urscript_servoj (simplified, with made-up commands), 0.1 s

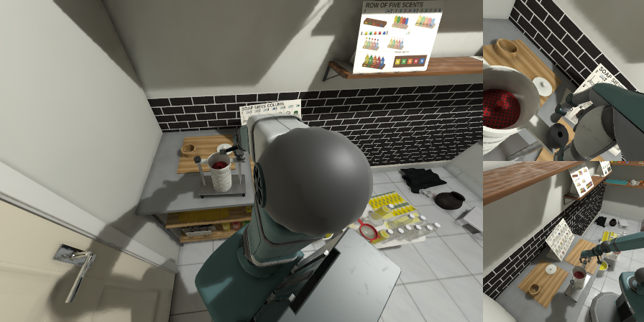R joints 32 -12 142 13 0, 388 -184 1067, 0 0 -100, 85 -52 0, 16, tips -1 25 125, 31 67 125, 6 45 69. Torso joints 649. Base. Head -39 49. Camera 0 123 1598, 51 -42 -75, -63 -77 0
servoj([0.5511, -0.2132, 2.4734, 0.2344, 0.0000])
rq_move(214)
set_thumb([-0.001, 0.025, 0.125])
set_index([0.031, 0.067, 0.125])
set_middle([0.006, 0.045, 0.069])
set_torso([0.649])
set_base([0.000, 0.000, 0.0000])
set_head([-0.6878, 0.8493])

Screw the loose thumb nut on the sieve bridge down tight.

rq_move(252)
set_thumb([0.002, 0.037, 0.124])
set_index([0.029, 0.056, 0.123])
set_middle([0.006, 0.045, 0.068])
